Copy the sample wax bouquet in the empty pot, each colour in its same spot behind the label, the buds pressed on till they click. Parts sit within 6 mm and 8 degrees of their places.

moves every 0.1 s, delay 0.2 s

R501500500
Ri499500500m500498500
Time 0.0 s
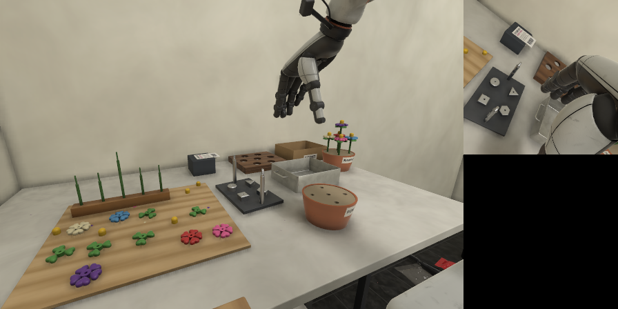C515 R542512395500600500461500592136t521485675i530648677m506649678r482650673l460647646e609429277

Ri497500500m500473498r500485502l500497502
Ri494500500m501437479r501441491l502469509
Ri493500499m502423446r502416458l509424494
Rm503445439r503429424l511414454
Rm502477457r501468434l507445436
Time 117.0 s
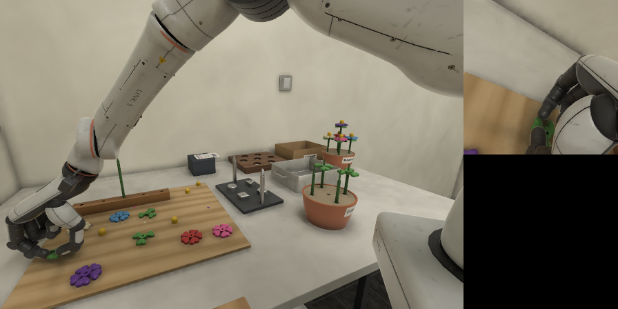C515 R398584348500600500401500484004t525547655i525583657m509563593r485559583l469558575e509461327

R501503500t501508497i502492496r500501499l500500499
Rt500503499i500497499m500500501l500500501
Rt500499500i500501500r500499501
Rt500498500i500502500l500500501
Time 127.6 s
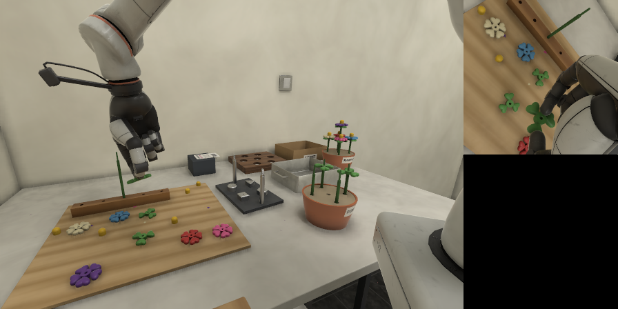C515 R449544364533590471453542578015t524541655i525591656m509564589r485561579l469559572e532432319

R550486513490485503500
R551490514491485504500
R552493514491485505500
R553496513492487507500
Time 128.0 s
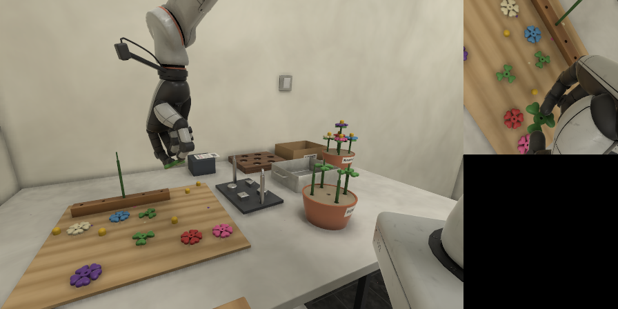C515 R470537369537587467435550558015t524541655i525591656m509564589r485561579l469559572e547424320

R554498513494488508500
R553499512496490509500
R553499512498491510500
R554498512500493510500
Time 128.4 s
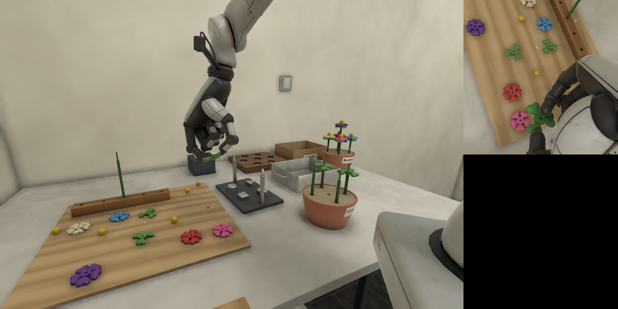C515 R492536376534588466420546538015t524541655i525591656m509564589r485561579l469559572e560420320

R554498511502495509500
R553499511503497509500
R553499511505499509500
R553499511506501508500
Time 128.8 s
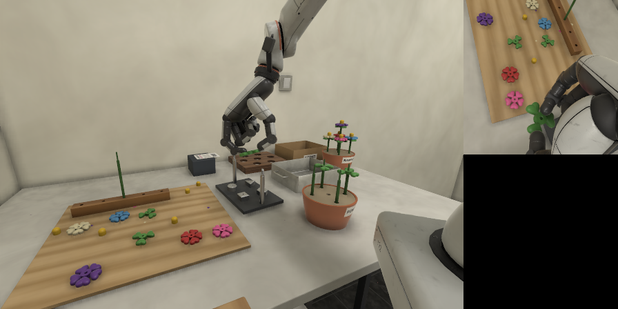C515 R515535382522593470410531530015t524541655i525591656m509564589r485561579l469559572e571417316

R554499510507502506500
R553500510508504505500
R552500510509505504500
R548500508509504502500
